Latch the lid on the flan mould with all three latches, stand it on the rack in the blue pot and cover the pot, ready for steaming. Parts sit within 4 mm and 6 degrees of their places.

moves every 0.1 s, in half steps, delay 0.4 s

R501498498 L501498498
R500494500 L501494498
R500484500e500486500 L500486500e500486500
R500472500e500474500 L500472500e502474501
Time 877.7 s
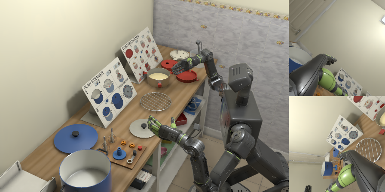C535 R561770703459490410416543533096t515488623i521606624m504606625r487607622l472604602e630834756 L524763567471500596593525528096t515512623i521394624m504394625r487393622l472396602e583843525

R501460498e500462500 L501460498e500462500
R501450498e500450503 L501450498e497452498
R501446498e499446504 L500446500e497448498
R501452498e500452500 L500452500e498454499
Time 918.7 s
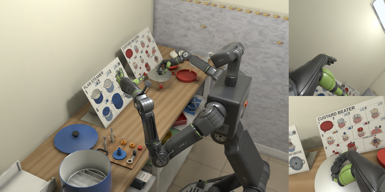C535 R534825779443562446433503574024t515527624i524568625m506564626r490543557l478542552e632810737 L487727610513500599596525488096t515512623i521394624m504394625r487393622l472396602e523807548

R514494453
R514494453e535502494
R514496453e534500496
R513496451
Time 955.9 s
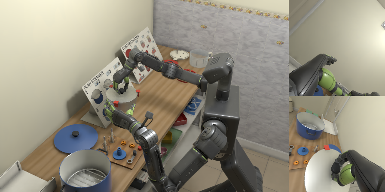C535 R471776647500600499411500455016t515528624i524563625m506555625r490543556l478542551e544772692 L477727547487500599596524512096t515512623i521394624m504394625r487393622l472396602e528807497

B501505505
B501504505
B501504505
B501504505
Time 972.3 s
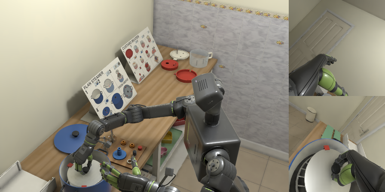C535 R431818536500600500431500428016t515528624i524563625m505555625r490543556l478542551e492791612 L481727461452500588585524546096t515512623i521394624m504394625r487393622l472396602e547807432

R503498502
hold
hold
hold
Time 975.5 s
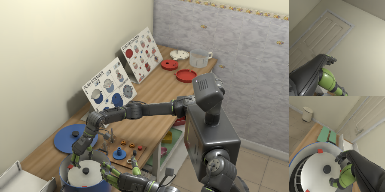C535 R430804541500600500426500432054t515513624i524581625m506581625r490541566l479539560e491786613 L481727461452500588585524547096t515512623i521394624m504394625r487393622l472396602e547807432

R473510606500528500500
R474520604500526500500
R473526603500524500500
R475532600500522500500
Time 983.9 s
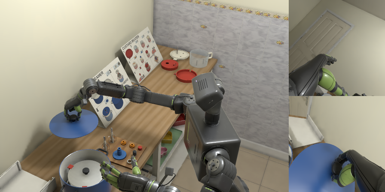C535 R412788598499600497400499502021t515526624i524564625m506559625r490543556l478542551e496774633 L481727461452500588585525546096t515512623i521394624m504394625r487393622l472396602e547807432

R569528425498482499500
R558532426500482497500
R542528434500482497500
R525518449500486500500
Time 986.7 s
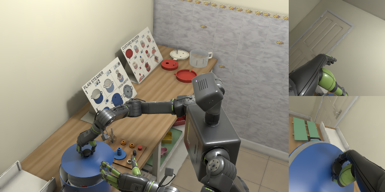C535 R434800544500600502402500478021t514526624i524564625m506559626r490543556l478542551e490783613 L481727461452500588585524547096t515512623i521394624m504394625r487393622l472396602e547807432

hold
hold
hold
hold
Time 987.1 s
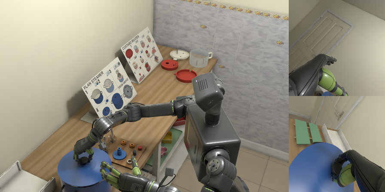C535 R432802536499600502402499478021t514526624i524564625m506559626r490543556l478542551e489783604 L481727461452500588585524547096t515512623i521394624m504394625r487393622l472396602e547807432

hold
R503498502503500500500
R503504502504500501500
R503508502504500501500e498494499
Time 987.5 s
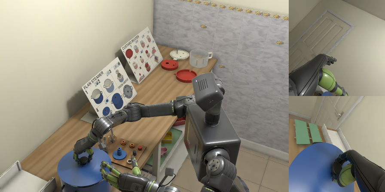C535 R432802536499600502402499478021t514526624i524564625m506559626r490543556l478542551e489783604 L481727461452500588585524546096t515512623i521394624m504394625r487393622l472396602e547807432

R503510502
R502508504
R503510502
R502510501t502516496m499493496
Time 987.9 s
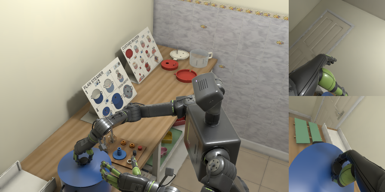C535 R432803536499600504402499478021t514526624i524564625m506559626r490543556l478542551e489783604 L481727461452500588585524547096t515512623i521394624m504394625r487393622l472396602e547807432

hold
hold
hold
hold
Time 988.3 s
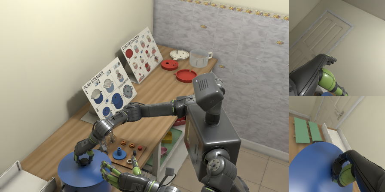C535 R432804536497600504402498478021t514525624i524563625m506559626r490543556l478542551e489783604 L481727461452500588585525546096t515512623i521394624m504394625r487393622l472396602e547807432

hold
hold
R502498504
R502488504
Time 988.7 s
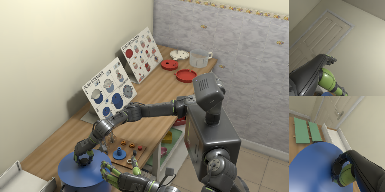C535 R432805536497600504402498478021t514525624i523563625m505558625r490543556l478542551e489783604 L481727461452500588585525546096t515512623i521394624m504394625r487393622l472396602e547807432

R501490506
R501496506
R503506505
R502510504
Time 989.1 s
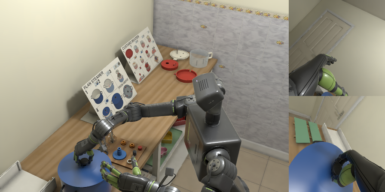C535 R432804536498600504402499478021t514525624i524563625m505558625r490543556l478542551e489783604 L481727461452500588585524547096t515512623i521394624m504394625r487393622l472396602e547807432

R500510503
hold
hold
hold
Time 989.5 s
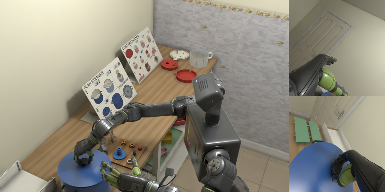C535 R432805536498600504402499478021t514525624i524563625m505558625r490543556l478542551e489783605 L481727461452500588585525547096t515512623i521394624m504394625r487393622l472396602e547807432

R502508504
hold
hold
R502496504
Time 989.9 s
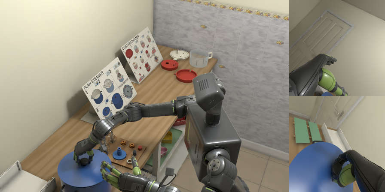C535 R432805536497600504402498478020t514525624i523562625m505558625r490543556l478542551e489783605 L481727461452500588585525546096t515512623i521394624m504394625r487393622l472396602e547807432

R502488504
R502490507
R503496505
R503504505
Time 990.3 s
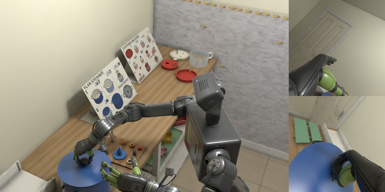C535 R432805536497600504402498478020t514525624i524563625m505558625r490543556l478542551e489783605 L481727461452500588585524546096t515512623i521394624m504394625r487393622l472396602e547807432

R505508504
R503506502
hold
hold
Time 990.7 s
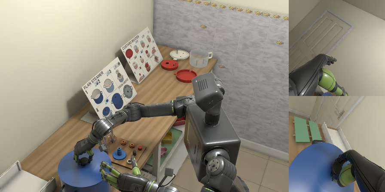C535 R432805537499600505402500478020t515525624i524563625m505558625r490543556l478542551e489783605 L481727461452500588585524547096t515512623i521394624m504394625r487393622l472396602e547807432

hold
Rm500495498
hold
hold
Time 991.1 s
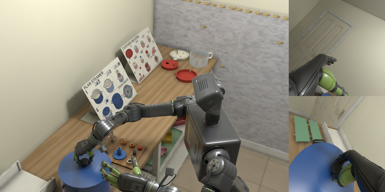C535 R432806537498600505402499478020t515525624i524563625m505558625r490543556l478542551e489784605 L481727461452500588585525547096t515512623i521394624m504394625r487393622l472396602e547807432

R502500504t500508498i500497499m500497499
Rt500499500i500499500m500499500
Rt500498500i500502500m500502500
R500498503t500496500i500504500m500504500
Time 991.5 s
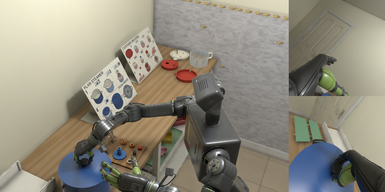C535 R432806537498600505402499478020t515525624i524563625m505558625r490543556l478542551e489784605 L481727461452500588585524546096t515512623i521394624m504394625r487393622l472396602e547807432

Rt500490500i500512501m500518500r500499502l500499501
Rt500487500i500517501m500520500r500498506l501498505
R503498502t500492500i500517500m501515500r500499504l500499504
Rt500499500i499513499r500499503l501498504
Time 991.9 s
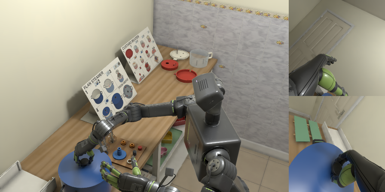C535 R432806537498600505402500478023t515523624i524564625m505559625r490543556l478542551e489784605 L481727461452500588585524547096t515512623i521394624m504394625r487393622l472396602e547807432

Rt500503500i500503500r500499505l500499504
Ri500496500l501499504
Rr500500504l500501503
Ri500496500l500500502
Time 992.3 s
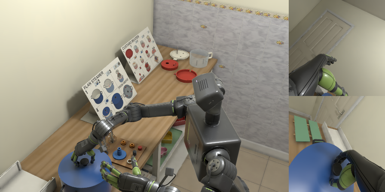C535 R432806537499600505402500478053t515512624i524581625m506578625r490541560l478540555e489784605 L481727461452500588585524546096t515512623i521394624m504394625r487393622l472396602e547807432

R502496504r500500501l500500501
R502494504
R502494501
R502494501
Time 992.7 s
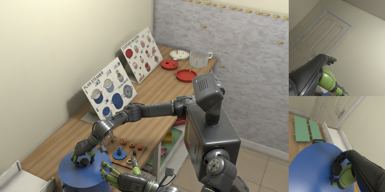C535 R432806537499600505402500478049t515515624i524579625m506579625r490540565l479539559e489784605 L481727461452500588585524546096t515512623i521394624m504394625r487393622l472396602e547807432

hold
hold
hold
hold
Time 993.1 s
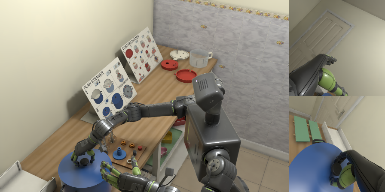C535 R432805537499600505402500478049t515515624i524579625m506579625r490540566l478539559e489783605 L481727461452500588585524546096t515512623i521394624m504394625r487393622l472396602e547807432

R503478502t500488500i500512500m500512500
R503458505t500476500i500524500m500524500
R510448520t500474499i500525499m500526500
R518452542
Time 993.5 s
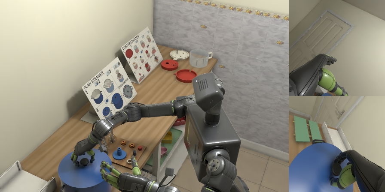C535 R432805537499600505402500478049t515515624i524579625m506579625r490540566l478539559e489783605 L481727461452500588585524547096t515512623i521394624m504394625r487393622l472396602e547807432

R523462564
R526474577
R527482579e514496567
R528482578
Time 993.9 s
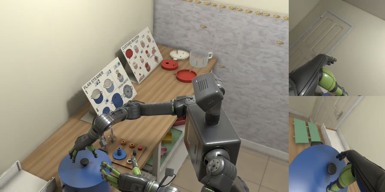C535 R433797540498600505402500478096t515491624i524603625m506603626r490540566l478539559e488780605 L481727461452500588585524547096t515512623i521394624m504394625r487393622l472396602e547807432

R528480575
R527482569
R521486557
R515490542
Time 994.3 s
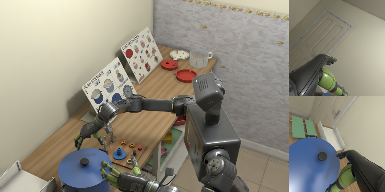C535 R438792555498600505402499478096t515488623i524606624m506607625r490540566l478539559e491779618 L481727461452500588585525546096t515512623i521394624m504394625r487393622l472396602e547807432

R508494522
hold
hold
hold
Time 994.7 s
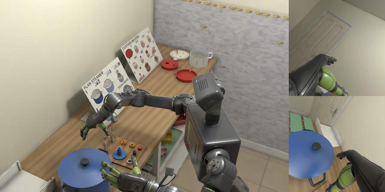C535 R443789568498600505402499478096t515488623i524606624m506607625r490540566l478539559e495779631 L481727461452500588585525546096t515512623i521394624m504394625r487393622l472396602e547807432

hold
hold
hold
hold
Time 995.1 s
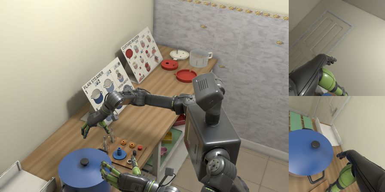C535 R444789570498600505402499478096t515488623i524606624m506607625r490540566l478539559e496779633 L481727461452500588585524547096t515512623i521394624m504394625r487393622l472396602e547807432

hold
hold
hold
hold
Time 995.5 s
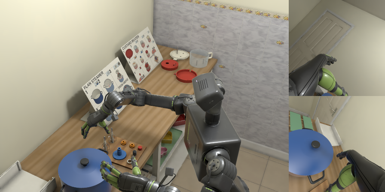C535 R444789570498600505402500478096t515488623i524606624m506607625r490540566l478539559e496779633 L481727461452500588585524546096t515512623i521394624m504394625r487393622l472396602e547807432

hold
hold
hold
hold
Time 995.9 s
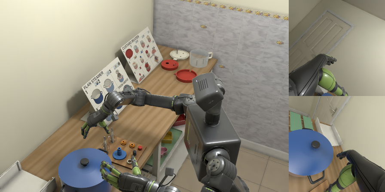C535 R444789570498600505402500478096t515488623i524606624m506607625r490540566l478539559e496779633 L481727461452500588585524546096t515512623i521394624m504394625r487393622l472396602e547807432

hold
hold
hold
hold
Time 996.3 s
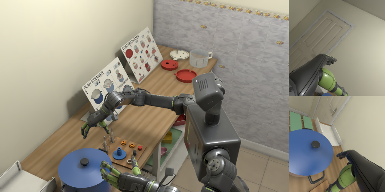C535 R444789570498600505402500478096t515488623i524606624m506607625r490540566l478539559e496779633 L481727461452500588585524546096t515512623i521394624m504394625r487393622l472396602e547807432

hold
hold
hold
hold
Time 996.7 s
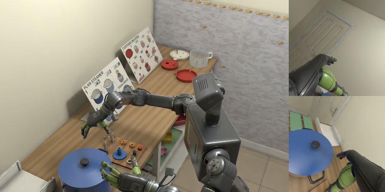C535 R444789570498600505402500478096t515488623i524606624m506607625r490540566l478539559e496779633 L481727461452500588585524546096t515512623i521394624m504394625r487393622l472396602e547807432

hold
hold
hold
hold
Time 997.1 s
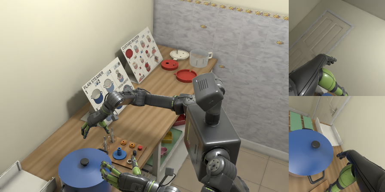C535 R444789570498600505402500478096t515488623i524606624m506607625r490540566l478539559e496779633 L481727461452500588585524546096t515512623i521394624m504394625r487393622l472396602e547807432

hold
hold
hold
hold
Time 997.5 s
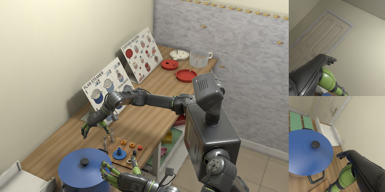C535 R444789570498600505402500478096t515488623i524606624m506607625r490540566l478539559e496779633 L481727461452500588585524546096t515512623i521394624m504394625r487393622l472396602e547807432

hold
hold
hold
hold
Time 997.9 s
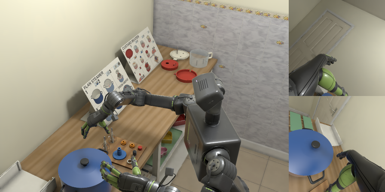C535 R444789570498600505402500478096t515488623i524606624m506607625r490540566l478539559e496779633 L481727461452500588585524546096t515512623i521394624m504394625r487393622l472396602e547807432

hold
hold
hold
hold
